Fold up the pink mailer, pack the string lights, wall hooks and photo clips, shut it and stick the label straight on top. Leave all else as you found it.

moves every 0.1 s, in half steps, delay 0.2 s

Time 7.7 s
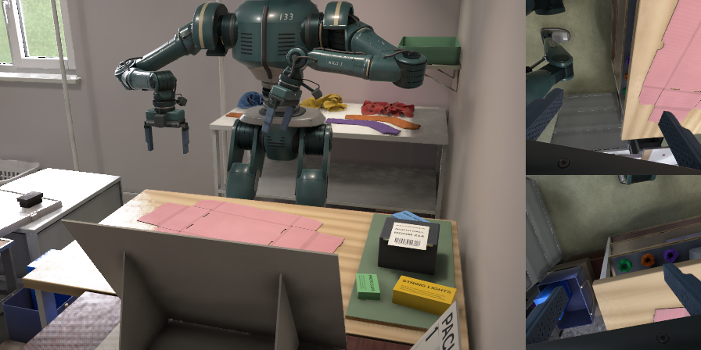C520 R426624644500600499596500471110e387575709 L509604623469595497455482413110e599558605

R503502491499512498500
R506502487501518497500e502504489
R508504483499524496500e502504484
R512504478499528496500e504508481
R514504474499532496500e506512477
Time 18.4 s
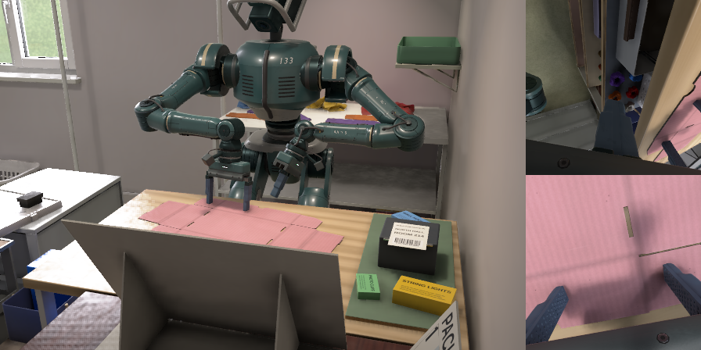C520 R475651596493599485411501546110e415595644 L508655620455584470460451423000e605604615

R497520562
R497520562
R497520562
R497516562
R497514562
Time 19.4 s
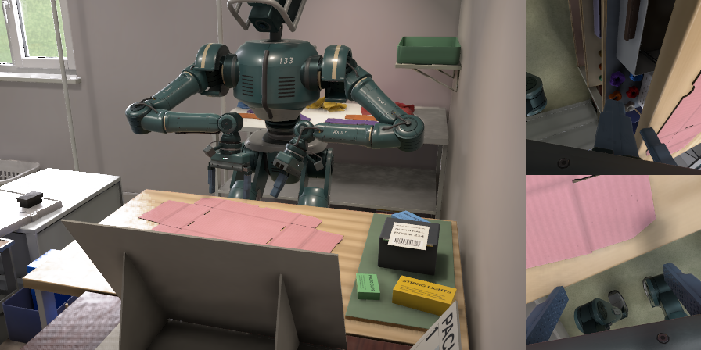C520 R474652620495599486412502547110e406599653 L508655621455584470460451423000e604604615

R497506524
R497506543
R496504548
R496502545
R498500544
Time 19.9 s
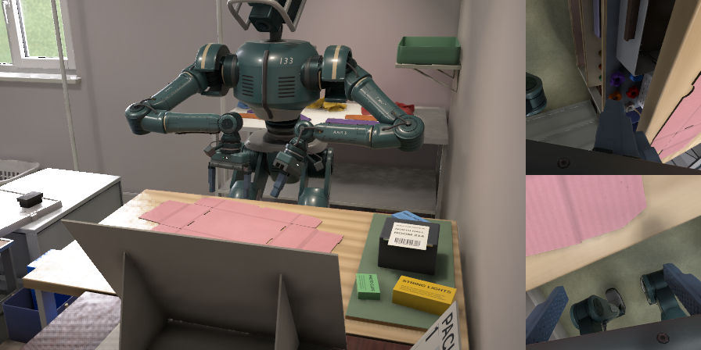C520 R474653625495599487412502547110e405600654 L508655620455584470460451423000e604604615

R498500544501500502500
R498500544
R498500544
R498500544
R497502543
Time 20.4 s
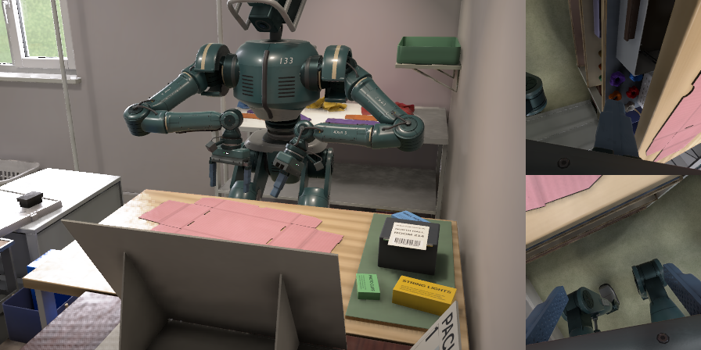C520 R474653638494599487411500547110e403602658 L508655620455584470460451423000e604604615

R497502543
R499500542
R499500527
R499500510
hold
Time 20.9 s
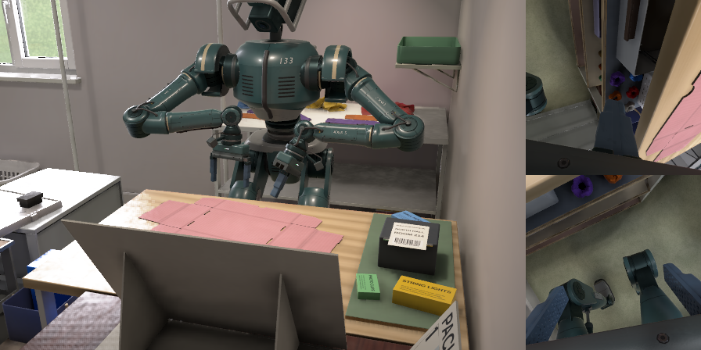C520 R473653649494599487411500546110e402605661 L508655620455584470460451423000e604604615

hold
R495462477500500500460 L495462477
R485428452500500500460e488436474 L491428453
R468430430500500500460e475416483 L496428428499500498500
R455458420500500500460e466432506 L505456413501500494500
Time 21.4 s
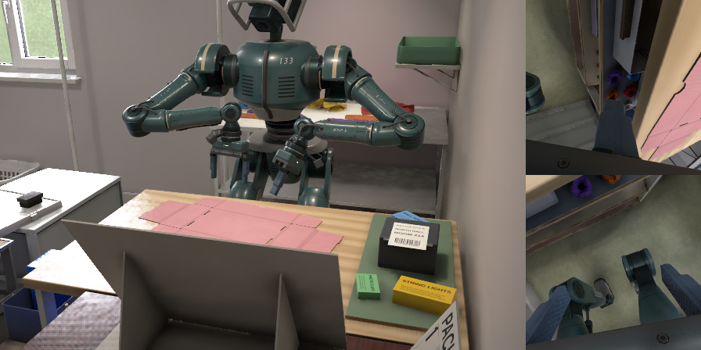C520 R472648646494599487411500547100e402603660 L507650617455584470460451423000e604603614

R442480409502500499460 L515478395502498492500
R434494400500500500460 L521492383502498492500
R430500397500500500465 L525500378502496492500
R430502397 L525502378502496492500
R427502397 L525500378502496492500e490480488
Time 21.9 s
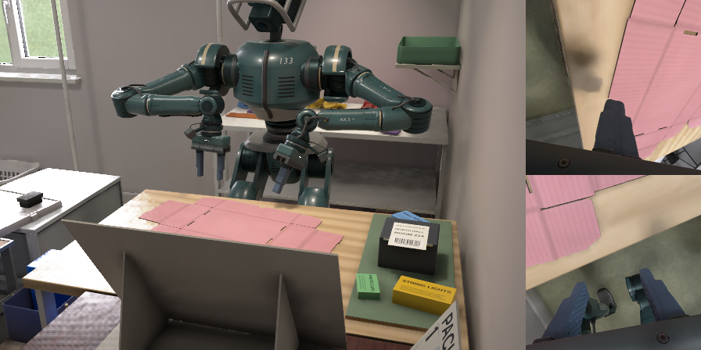C520 R456640621494599488411500546051e394588662 L511641588461587471458455421000e607589610

R427502397 L524500376502498492500e482480483
R430500397 L524500379502498492500
R429502396 L525500378501496490500
R430502397 L525500378501496490500
R431502399498502501500 L525500378502496492500
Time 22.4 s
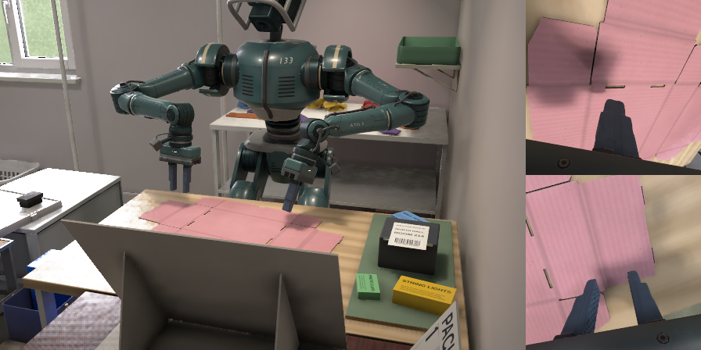C520 R437640594494599489411500546034e395585660 L517641556469591472457460419000e601585605

R439508406 L527500377502496492500
R448520421 L526502380502498492500
R466540448 L521508390502498492500
R483556470 L515518406500498493500
R494552487 L507540438498498494500
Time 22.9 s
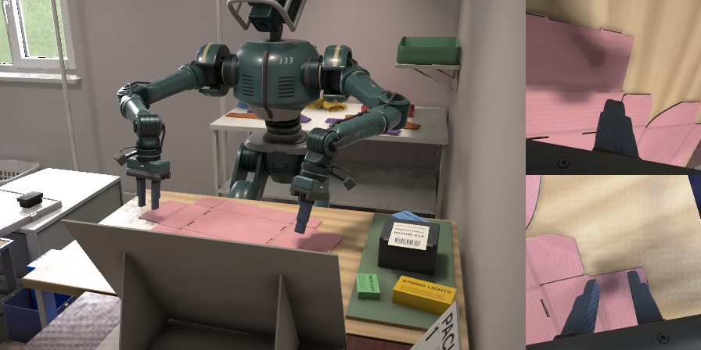C520 R422644572494599488412500547034e403586651 L523641525475593474456465417000e583585598

R499536496 L501556466
L498554487
R503506501 L499534496
L502518499
hold
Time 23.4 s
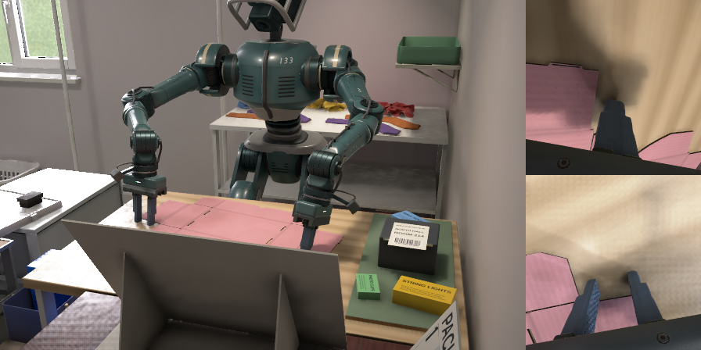C520 R421651571493599488412500547034e405589650 L524651517478594473456466417000e570589597

hold
R505506511 L504512509
R509508525 L508510523e540498502
R511508543 L511510543
R511508557 L511510557
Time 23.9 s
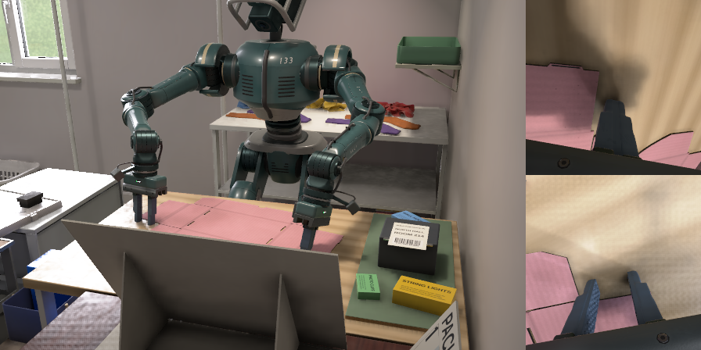C520 R421651571493599487412500547034e405589650 L524651517478593472456465417000e571589597

R512508562 L510510563
R510508563 L510510566
R510508563 L510510566
R510508563e471496536 L508510564
R511508560 L508508564506500498500
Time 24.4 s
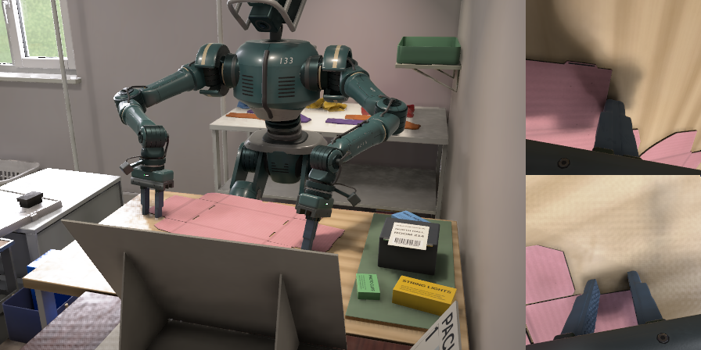C520 R424651584493599486412500547034e397589658 L526651530478593471456464418000e587588600

R511508560 L509508561
R507508541 L506508542
R504508521
hold
hold
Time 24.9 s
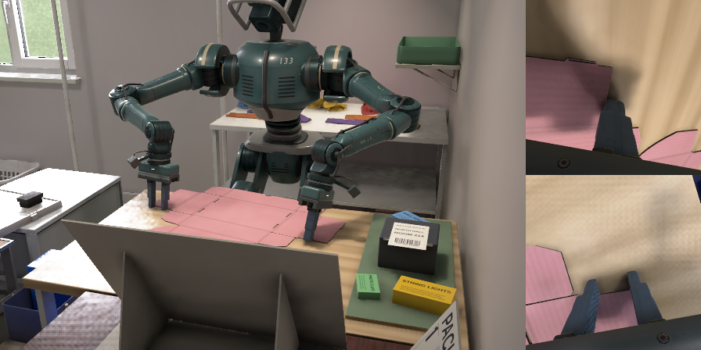C520 R426651595493599486412500547034e391589667 L528651541478593472457465417000e597588604

R502484503503500498540 L500480507
R507464500503500498540 L497454514e509474499
R527462487500500500540 L491452544504502502500e523472506
R553480479500500500540 L486478584507502503500
R571496473501500502540 L483496609509502503500
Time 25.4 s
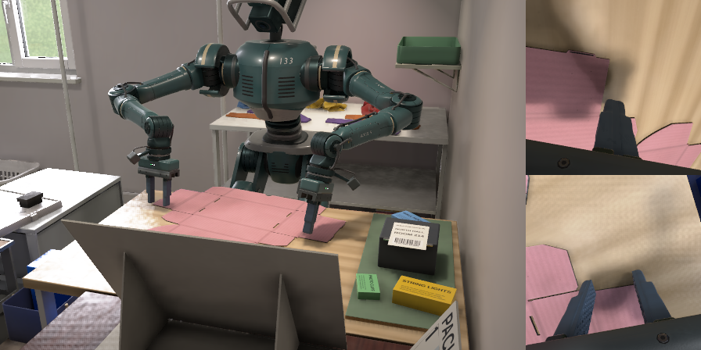C520 R427647595494599488412501547048e391587666 L528645543478594473456466417000e598586604

R577500471500500500540 L481500620511502505500
R578502470500500500540 L479500624511504505500
R578500470 L479502624511504505500
R578500470 L479502624511502505500
R580502472 L480500623511502505500e514502510
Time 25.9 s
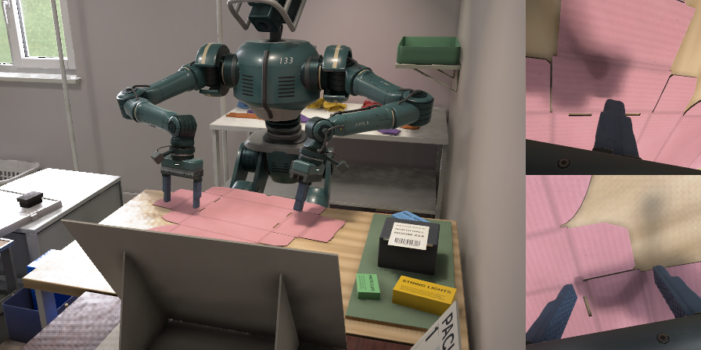C520 R448646587494599488412500547097e403588651 L522644576473595482455471415000e608585609

R580502472 L480500626511504505500
R578502470 L480500623509504506500
R578502470 L481502620508502504500
R578502470498502501500 L481508613504502507500
R575502472 L487530578487502513500
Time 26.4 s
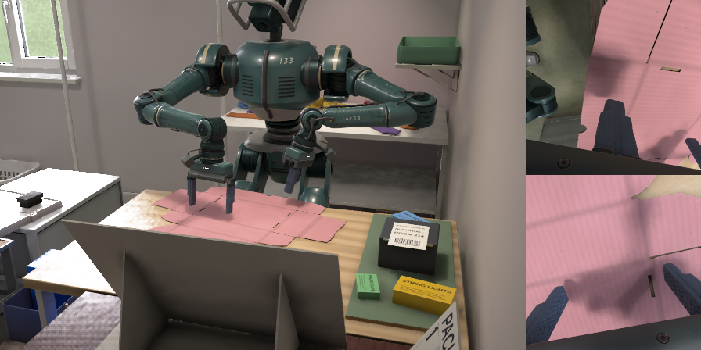C520 R466646580494599488412500547110e416589642 L518644605469594489455475414000e610587611

R572502474 L491550542472502519500
R548500483 L497538517475502516500
R521500491
L499500498
hold
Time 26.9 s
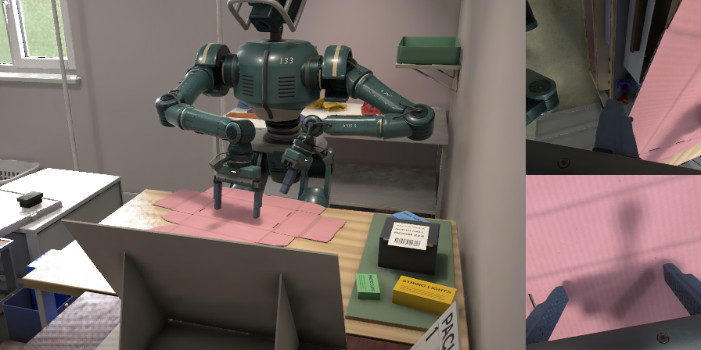C520 R483646574493599488412500548110e434589634 L516652619458588477457459420000e611596615

hold
R499510503
R501522504
R501524504
R501520502
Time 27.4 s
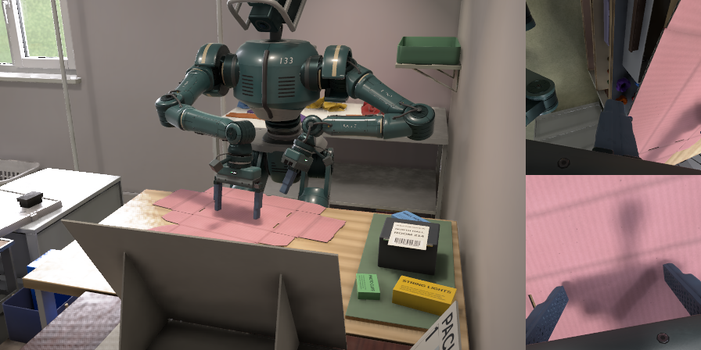C520 R483649574493599488412500548110e434590634 L515651619458588477457459420000e611596616

R500516500
R500516500
R500516500
hold
hold
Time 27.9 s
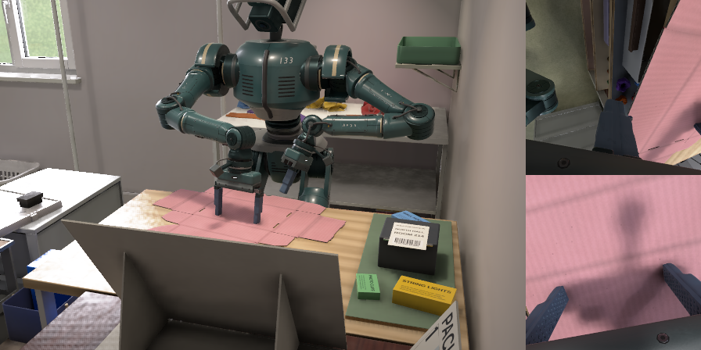C520 R483651574494599487412500548110e434591634 L515651619458588477457458420000e611596616

R500524500 L493522486484500508500
R500528500 L485542474468500516500
R500530500 L484544468463500520500
L482528466467500519500
L488502474482500512500e500508507
L492476484493500504500
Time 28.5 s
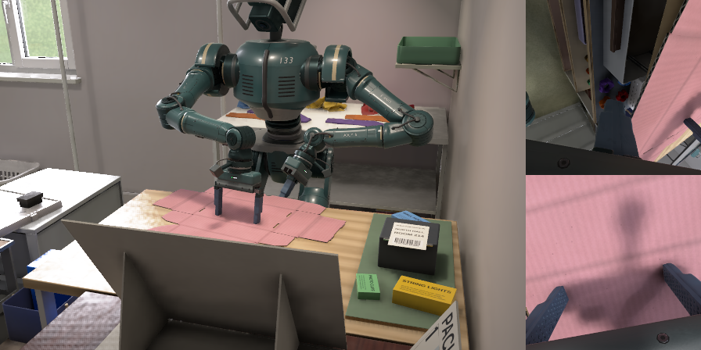C520 R483651574493599487412500548110e434592634 L512659614448574458463436432000e613604621

L494464487
L494464487
L492462481
L489462476
L489462472
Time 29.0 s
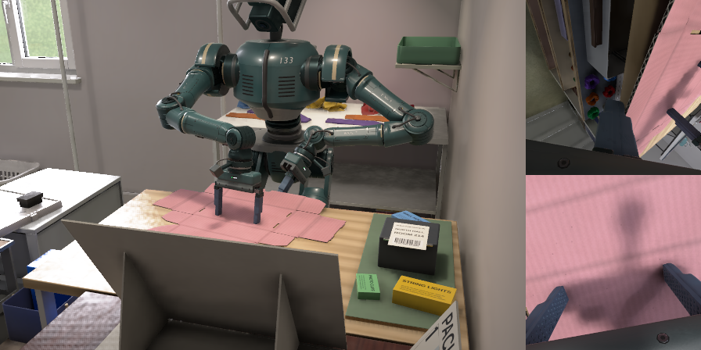C520 R483651574493599487412500548110e434592634 L511652611447572456464434434000e613602620

L489464469
L491464465502500499500
L493464464504502499500
L491470458508504502500
L487478451513504501500
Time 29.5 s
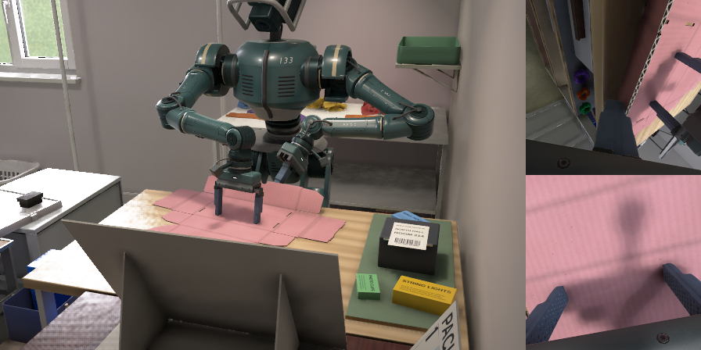C520 R483651574493599487412500548110e434592634 L508643606447573457464435434000e611597616

L482488447514504500500
L478494445514506500500
L478504448513506501500
L479512449514504503500
L479522454514504503500
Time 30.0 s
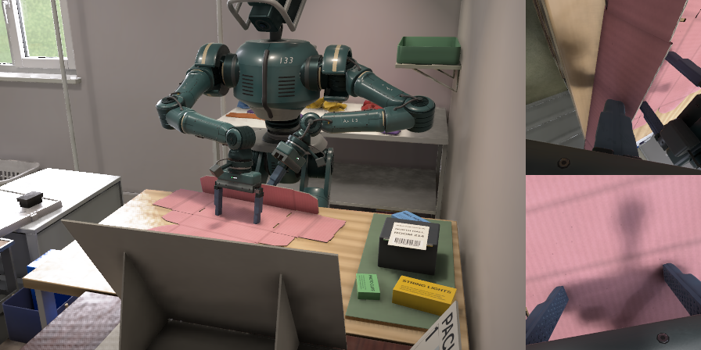C520 R483651574493599487412500548110e434592634 L503640595444578472460444427000e609590611

L480526458514504503500
L487520473
L491512479503500501500
hold
hold
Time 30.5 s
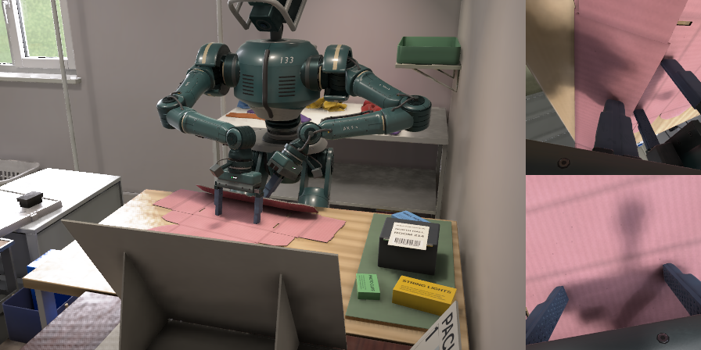C520 R483651574493599487412500548110e434592634 L501643590442579481458451423000e606589609

hold
hold
hold
hold
L491502479498500501540
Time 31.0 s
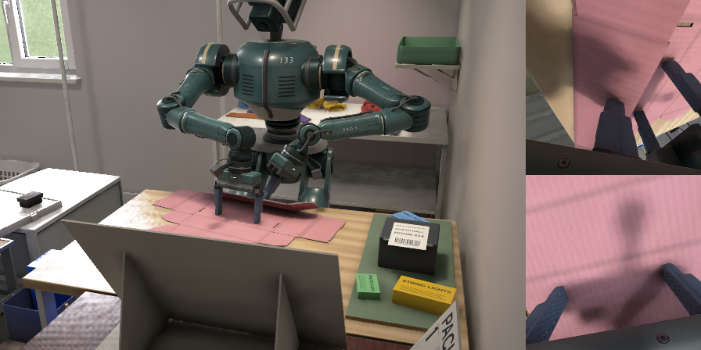C520 R483651574493599487412500548110e434592634 L501644589443580482458452423000e605589609

L490500478498500501540e490492492
L488496474498498501540
L487496470500498500536
L490496473
L490496478503500498500
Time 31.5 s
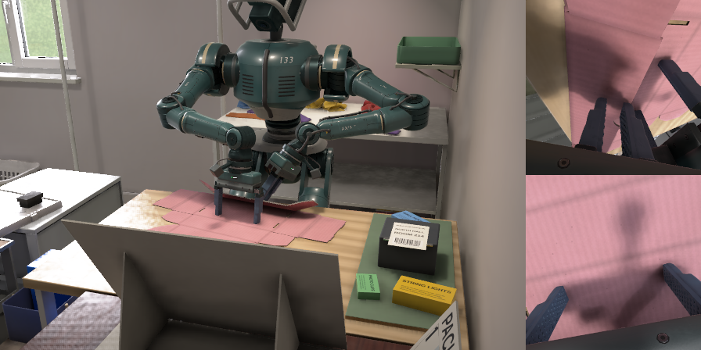C520 R483651574493599487412500548110e434591634 L499642587443580482458453423027e604588608

L496494491511500495500
L504492502519500490500
L516494525532500484500
L527500549541500478500
L534518559536500481500
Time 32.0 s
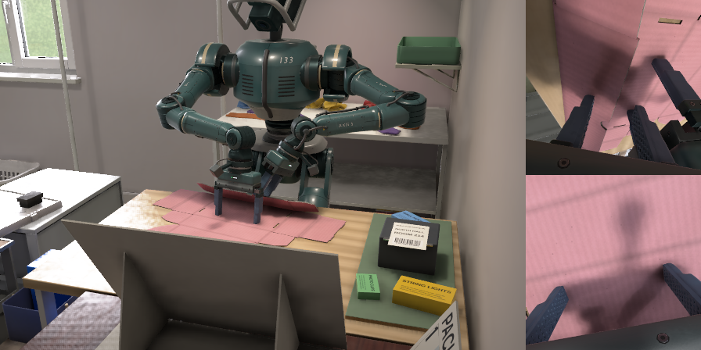C520 R483651574493599487412500548110e434591634 L499640586447585491455463418044e601586606

L532530553523500487500
L521524532513500494500
L507510510
hold
hold
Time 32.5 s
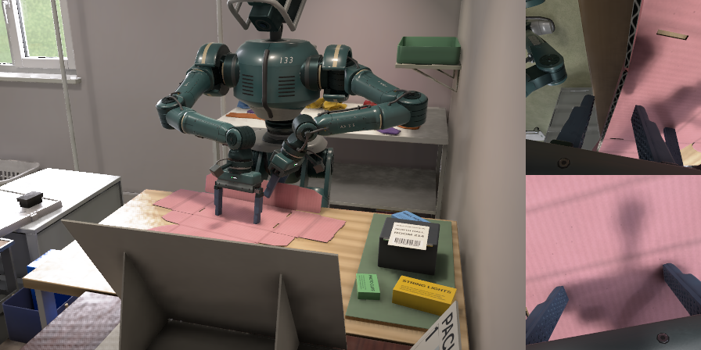C520 R483651574493599487412500548110e434591634 L506644598458590510453488413044e602585606

L501502497
hold
hold
L501504494
hold
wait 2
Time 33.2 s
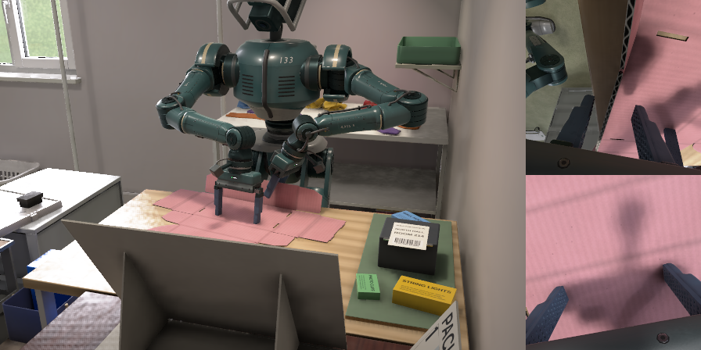C520 R483651574493599487412500548110e434591634 L506644598458590510453488413044e602585606

L500506500493500504460
L500508500486500507460
L501508502484500508462
L500508500485500510500
L502506499490500507500
hold
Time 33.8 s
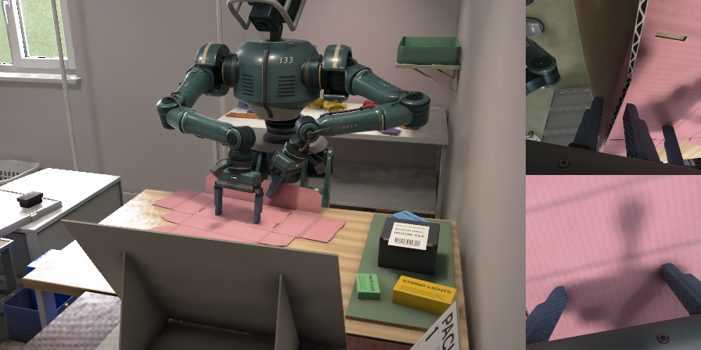C520 R483651574493599487412500548110e434591634 L506645598454589503453479414020e605586608

hold
R500490500502500499460
R500450500502500499460
R499412498499500498460
R493402500499500496460 L501500502
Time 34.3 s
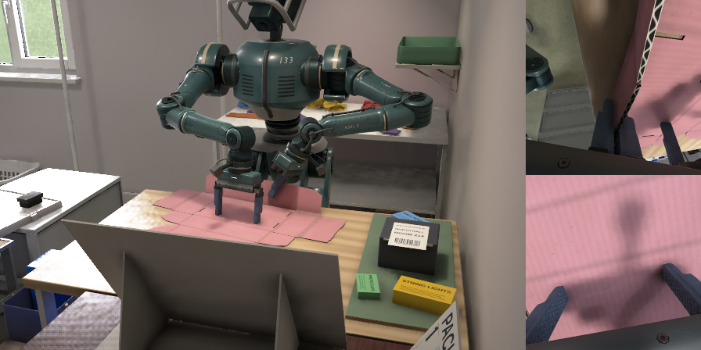C520 R483650574494599488412500548110e434591634 L506645598451587499454473415002e607587609

R478406500499500484460 L499494510
R464412500499502469460 L496484519503502501500
R452414500500502460460 L492466532509504506500
R447416499498502453467 L495454539517504511500
R445418500499504451500 L496446538520504513500e520480508
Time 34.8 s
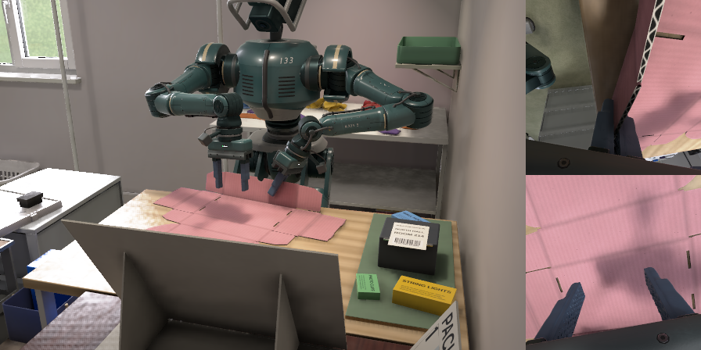C520 R479627574506599487413511548065e425582636 L506644600451587500454474415002e607586609

R443420501499504451500 L498442533522504515500
R442426500500502452500 L501438523523502516500
R442432500500502452500 L505436516525502517500
R441442501498502453500 L511436505525502517500
R435450500498504453500 L512436497525502517500
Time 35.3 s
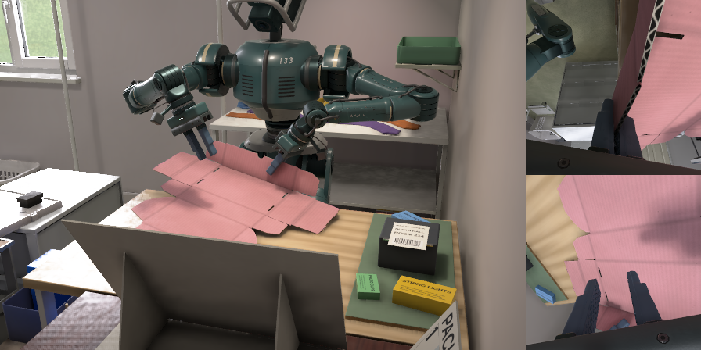C520 R464605574546587485427547550032e407582646 L506629609442580516454484413002e612582612

R435460500499502455500 L514438488525500517500
R433466501499502455500 L516440480527500516500
R433470501500502457500 L518440476527500516500
R438476500498502461500 L518446476524500515500
R461484499498502475500 L513466484515500512500
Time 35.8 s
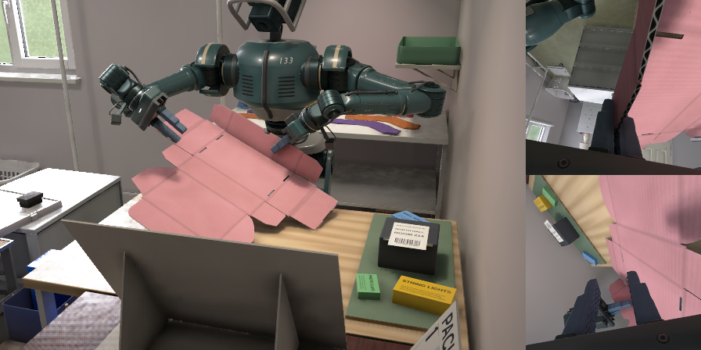C520 R447592575577561482454573550032e400587654 L509612608431565534454498411002e617581616

L504488495
R500500500502500499500
hold
hold
hold
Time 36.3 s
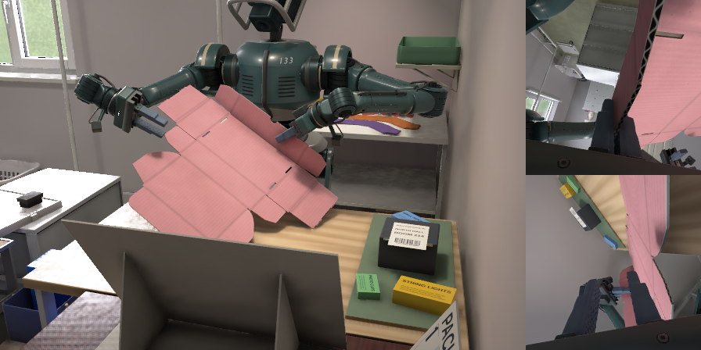C520 R439589575587545481470581550032e399589656 L512605604427555540454504411002e618581617

hold
R502500499
L499500503
hold
hold
hold
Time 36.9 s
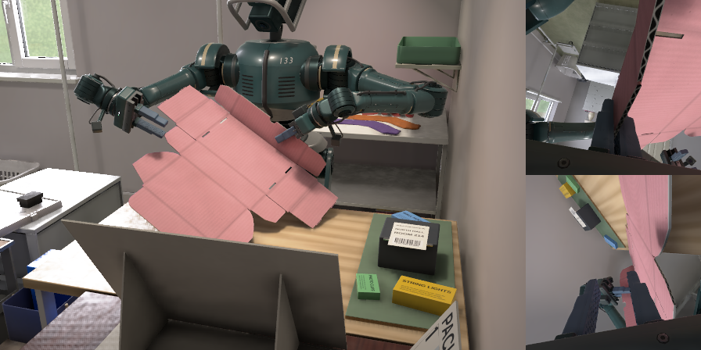C520 R439589575587545481469581550032e399589656 L511605605427555540454504411002e618581617

R497516509
R490532518501502497500
R484542523502504496500
R484540523
R487540523
R491538523
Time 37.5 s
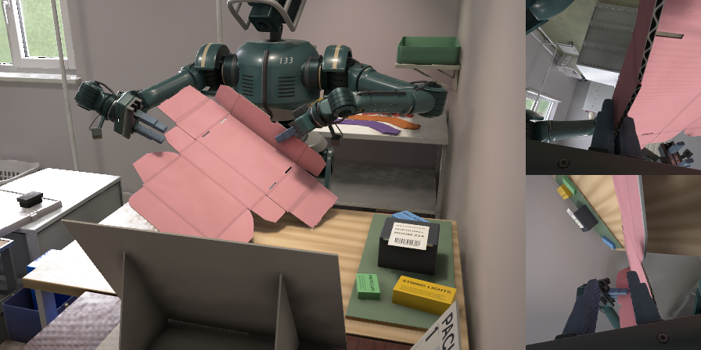C520 R437594578588544480471581551032e397593660 L511605605427555540454504411002e618581617

R515532516502494496500
R540524507504488492500
R558520500506486491500
R558520500506486491500
R555520500506486491500
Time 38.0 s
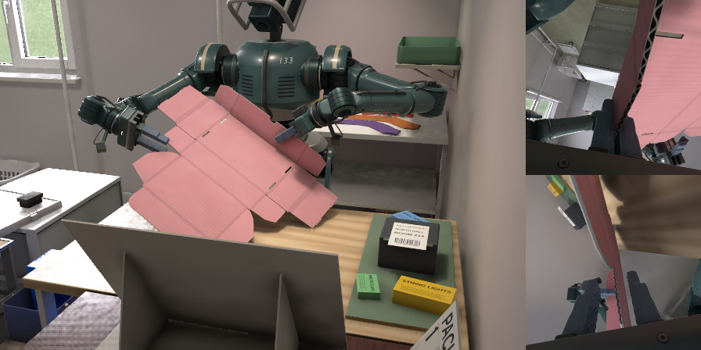C520 R439603582590542484472581551032e396598664 L511605605427555540454504411002e618581617

R553518501504486492500
R532510501501492494500
R513504501
hold
hold
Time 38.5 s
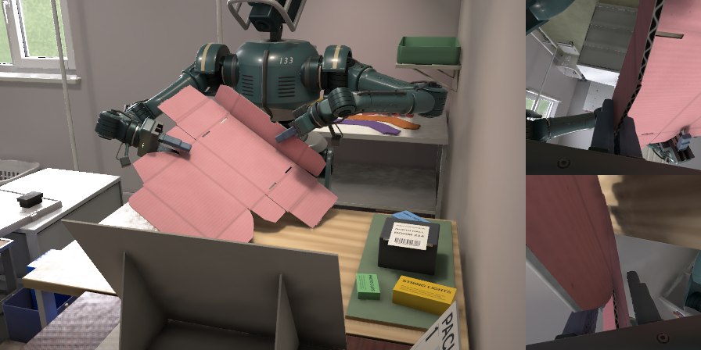C520 R452607582593536496471581551032e402602658 L512605605427555540454504411002e618581617

hold
hold
R497500499
hold
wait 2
R500500500502500499468
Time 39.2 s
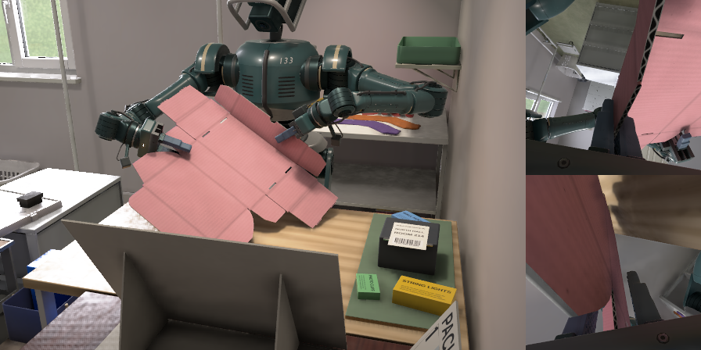C520 R452607582594535496472581551032e402602659 L511605605427555540454504411002e618581617

hold
hold
hold
hold
hold
hold
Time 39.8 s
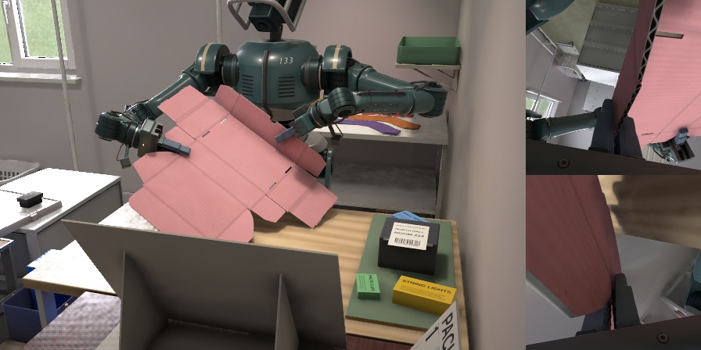C520 R452607582594535496472581552003e402602658 L511605605427555540454504411002e618581617

hold
L500500500502500499528
hold
hold
hold
R499500498500500500500
